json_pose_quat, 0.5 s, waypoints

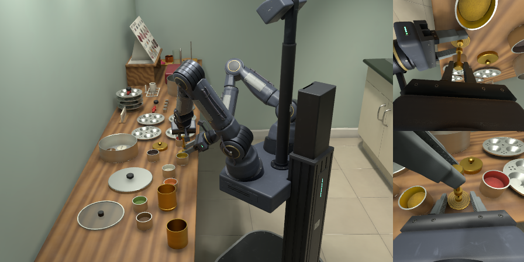R 439 122 17, 69 52 -50, 60 -80 0, 56. L 439 126 90, 44 -39 -81, 66 75 0, 24. Base. Camera -790 1336 949, 62 -66 -43, -74 -67 -3
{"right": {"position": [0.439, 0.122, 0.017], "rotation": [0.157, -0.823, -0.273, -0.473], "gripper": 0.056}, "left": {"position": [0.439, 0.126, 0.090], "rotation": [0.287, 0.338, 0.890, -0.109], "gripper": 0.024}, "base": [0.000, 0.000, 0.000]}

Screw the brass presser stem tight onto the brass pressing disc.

{"right": {"gripper": 0.045}, "left": {"position": [0.434, 0.132, 0.084], "rotation": [0.287, 0.338, 0.890, -0.110], "gripper": 0.012}}
